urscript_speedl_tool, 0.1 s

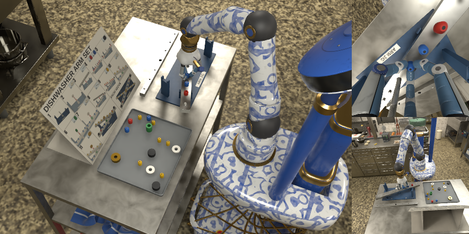R 83 1284 1086, 1 100 -2, -100 1 1, 12, tips 0 -14 146, 13 8 146, -12 7 145. Base. Camera 1360, 2 83 56, 100 -3 0

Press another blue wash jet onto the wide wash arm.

speedl(in_tool([0.000, 0.003, -0.023, 0.00, 0.00, 0.00]), a=5)
rq_move(232)
set_thumb([0.000, -0.120, 0.053])
set_index([0.158, 0.104, 0.088])
set_middle([-0.137, 0.068, 0.067])
set_base([0.000, 0.000, 0.00])
